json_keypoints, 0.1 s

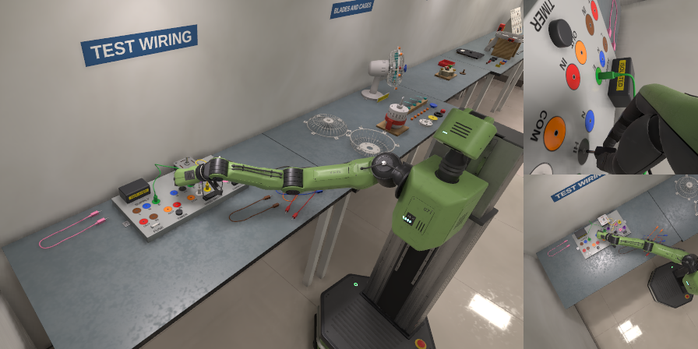R 566 -717 66, -17 -70 -70, 95 -30 6, 1, tips 16 34 124, 16 56 125, 7 45 63, -10 43 55. Base. Camera 1034 284 957, -53 -60 -61, -79 61 9
{"arm": {"points": [586.0, -633.6, 149.3, 555.4, -714.0, 64.9, 575.6, -720.2, 66.2], "thumb": [16.2, 34.4, 124.3], "index": [16.3, 56.2, 125.3], "middle": [6.8, 45.0, 62.6], "ring": [-10.2, 43.4, 55.5]}, "base": [0.0, 0.0, 0.000]}

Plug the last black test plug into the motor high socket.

{"arm": {"points": [585.6, -633.1, 144.4, 556.0, -714.6, 60.8, 575.2, -720.3, 62.0], "thumb": [17.2, 47.6, 120.2], "index": [18.7, 43.2, 120.3], "ring": [-10.2, 43.5, 55.5]}}
